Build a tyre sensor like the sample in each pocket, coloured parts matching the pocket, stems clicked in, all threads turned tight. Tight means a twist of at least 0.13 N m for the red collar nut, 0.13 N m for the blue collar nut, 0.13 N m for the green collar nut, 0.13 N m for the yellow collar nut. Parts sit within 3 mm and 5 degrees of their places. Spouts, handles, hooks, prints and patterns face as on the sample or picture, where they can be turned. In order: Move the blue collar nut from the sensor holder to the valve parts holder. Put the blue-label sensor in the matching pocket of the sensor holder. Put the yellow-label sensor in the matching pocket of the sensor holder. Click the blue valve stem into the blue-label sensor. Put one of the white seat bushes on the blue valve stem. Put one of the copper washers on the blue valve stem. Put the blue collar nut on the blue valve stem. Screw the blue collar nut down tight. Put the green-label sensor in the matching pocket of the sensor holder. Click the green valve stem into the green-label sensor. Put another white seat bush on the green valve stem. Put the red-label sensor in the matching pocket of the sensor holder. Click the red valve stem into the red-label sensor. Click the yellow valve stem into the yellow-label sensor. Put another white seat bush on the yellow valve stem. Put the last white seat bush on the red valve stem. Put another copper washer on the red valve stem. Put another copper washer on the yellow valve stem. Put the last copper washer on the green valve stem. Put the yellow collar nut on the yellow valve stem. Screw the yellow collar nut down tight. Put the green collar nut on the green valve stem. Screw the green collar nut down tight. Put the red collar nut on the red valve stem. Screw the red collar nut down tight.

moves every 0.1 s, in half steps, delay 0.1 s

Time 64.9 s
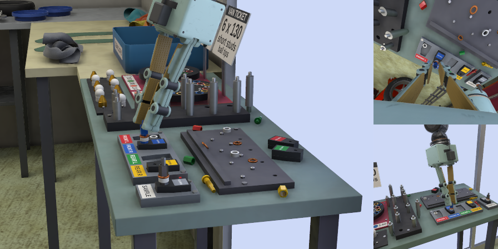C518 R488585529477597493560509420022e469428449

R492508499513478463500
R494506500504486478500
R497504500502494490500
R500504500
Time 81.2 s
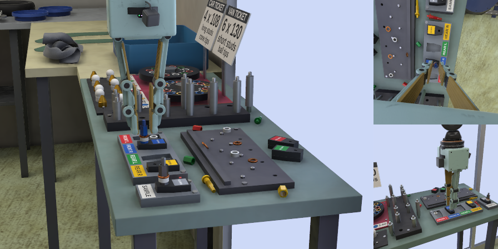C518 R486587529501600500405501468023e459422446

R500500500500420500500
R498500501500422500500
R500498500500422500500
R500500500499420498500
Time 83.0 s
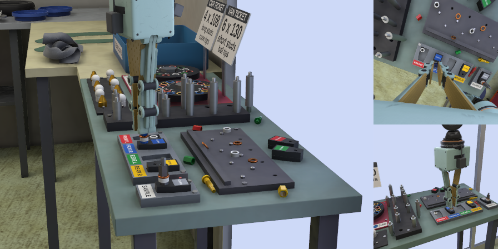C518 R486587529501600500544500410013e459422446

R500500500500570500500
R500500500500580500500
R500500500500580500500
R500500500500580500500
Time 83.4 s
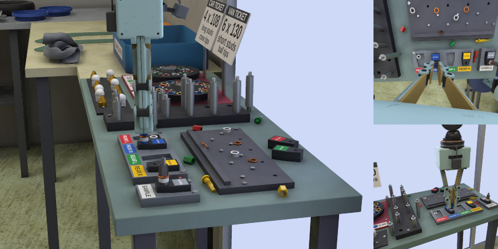C518 R486587529501600500488500401013e459422446

R500500500500580500500
R500500500500580500500
R500500500501580502500
R500500500501578502500
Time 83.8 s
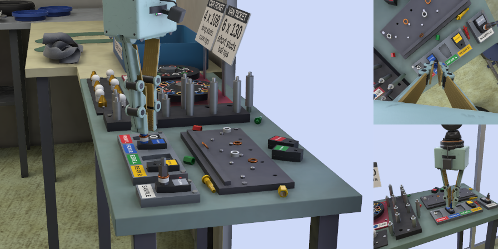C518 R486587529501600500438500421013e459422447

R500500500500578500500
R500500500500580500500
R500500500500580500500
R501500502500580500500
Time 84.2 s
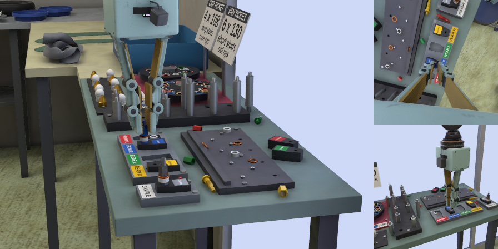C518 R486587529500600500402500479013e459422446

R501502502500580500500
R500500500500578500500
R500500500500578500500
R501500502502580499500
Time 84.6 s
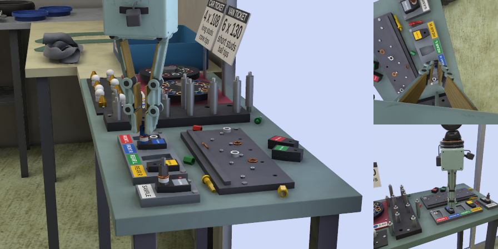C518 R486587529500600500408500539013e459423447

R501502502502580499500
R501502502500580500500
R502502499500580500500
R502502499500578500500
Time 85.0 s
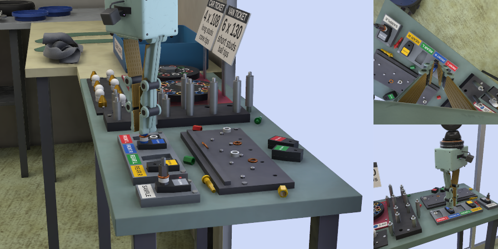C518 R486587529500600500448500585013e459423447

R500502500502578499500
R501502502500580500500
R501502502500580500500
R501502502500580500500
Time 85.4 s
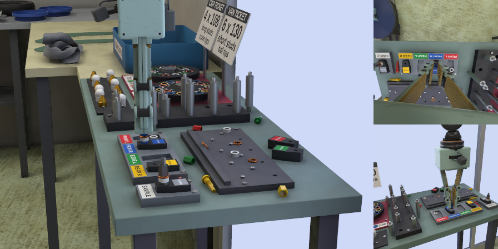C518 R486587529500600500507500600013e459423447

R500502500502580499500
R500502500502578499500
R500502500502578499500
R501502502500580500500
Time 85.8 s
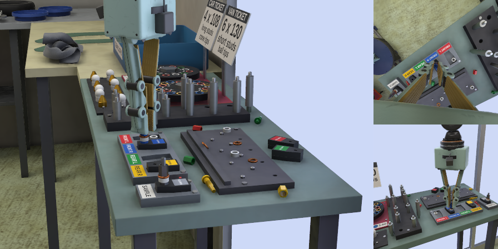C518 R486587529500600500557500582013e459422447

R503502500500580500500
R502502499500580500500
R500502500502580499500
R500502500502580499500
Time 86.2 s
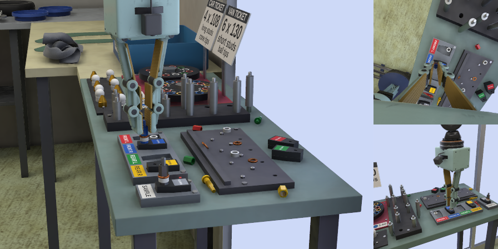C518 R486587529500600500597500526013e459423447

R500502500500574500510
R500502500500548500500
R500502500500518500500
R500500500500504500500
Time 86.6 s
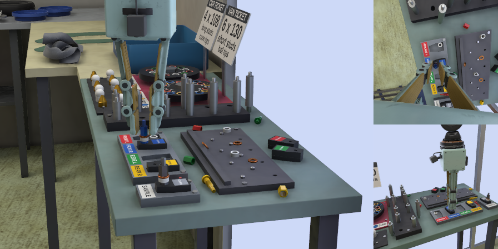C518 R486588529500600500599500488023e459423447

hold
hold
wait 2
R500498500500466500500
R500498500500432500500
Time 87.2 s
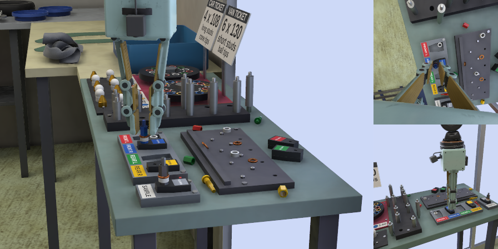C518 R486588529500600500600500499023e459423447

R500500500500420500500
R500500500500420500500
R500500500500420500500
R500500500500420500500
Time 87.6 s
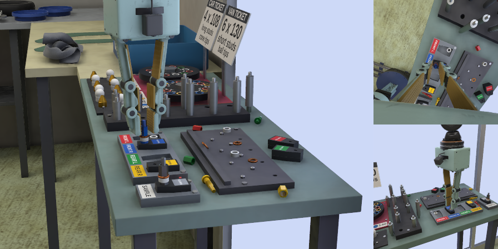C518 R486587529500600500582500557023e459423447

R500500500500420500500
R500500500500420500500
R500500500500422500500
R500500500500422500500
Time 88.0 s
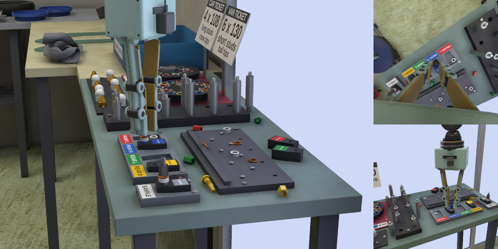C518 R486588529500600500534500594023e459423447

R500500500500420500500
R500500500499420498500
R500500500499422498500
R500500500500422500500
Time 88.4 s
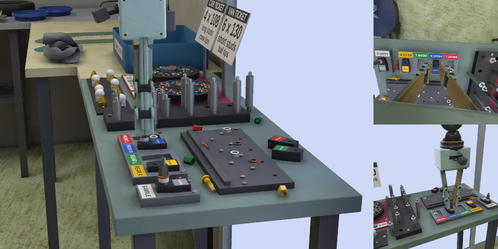C518 R486588529501600500473500596023e459423447

R500500500500420500500
R500500500500420500500
R500498500500420500500
R502498499500420500500
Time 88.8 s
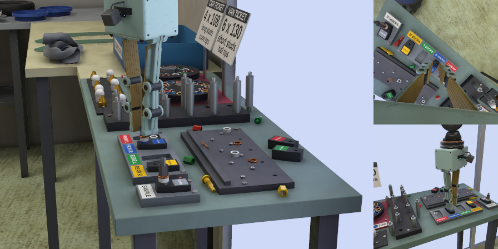C518 R486587529500600500422500563023e459422447

R500500500500422500500
R500500500500422500500
R500500500499420498500
R500500500499420498500
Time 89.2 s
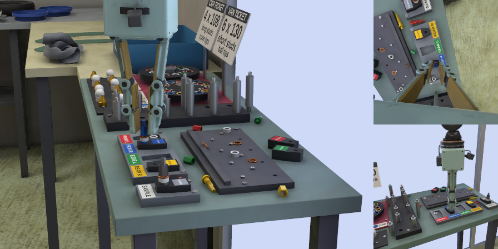C518 R486587529500600500401500514023e459422446

R498500501500422500500
R500500500500422500500
R500500500500420500500
R500500500500420500500
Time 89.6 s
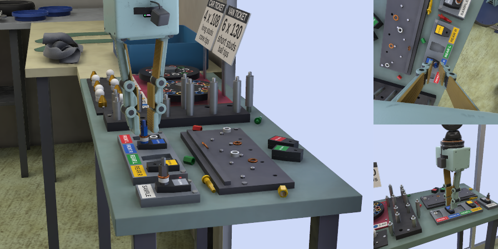C518 R486587529501600500411501454023e459422446

R502498499500420500500
R500500500500420500500
R500500500499422498500
R500500500499422498500
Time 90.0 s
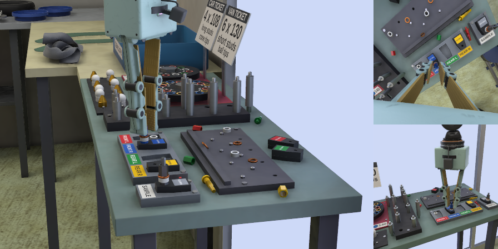C518 R486587529500600500455500411023e459422446

R500500500500420500500
R500500500500420500500
R500500500500420500500
R500500500500426500487
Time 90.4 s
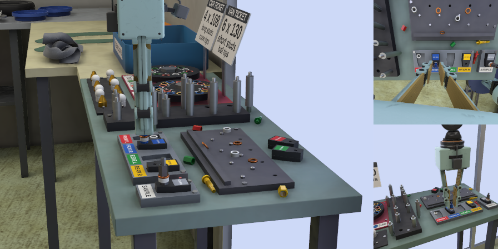C518 R486587529501600500515500401023e459422446

R500500500500452500500
R500500500500480500500
hold
hold
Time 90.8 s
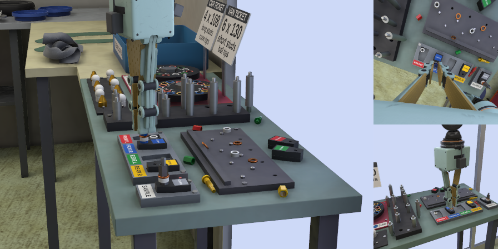C518 R486587529500600500544500410013e459422446

hold
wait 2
R500500500500534500500
R500500500500568500500
R500500500500580500500
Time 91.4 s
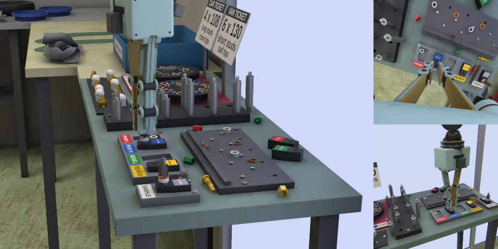C518 R486587529500600500526500404013e459422446

R500500500500580500500
R500500500500580500500
R500500500500578500500
R500500500500578500500
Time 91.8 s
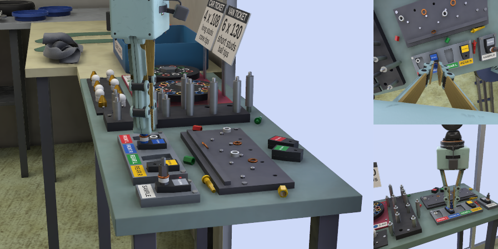C518 R486587529501600500473500404013e459422446

R500500500500580500500
R500500500500580500500
R500500500500580500500
R500500500501580502500
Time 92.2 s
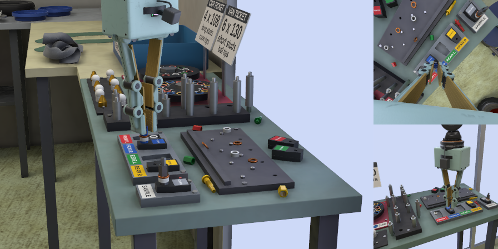C518 R486587529501600500422501437013e459422447

R500500500501578502500
R500500500500578500500
R500500500500580500500
R500500500500580500500
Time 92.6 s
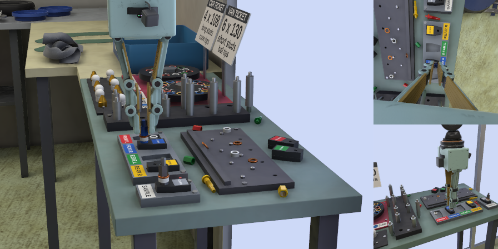C518 R486587529500600500400500502013e459422447

R500500500500580500500
R501500502500580500500
R501500502500578500500
R500500500500578500500
